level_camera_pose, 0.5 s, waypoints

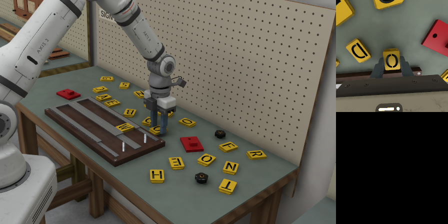R 3 626 1174, 1 100 1, 66 0 -75, 37. Base. Camera 651, 2 43 90, 100 -6 0
R501656543501600501566500425037 B500500500

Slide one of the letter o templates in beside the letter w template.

R484650532493600494567500426030
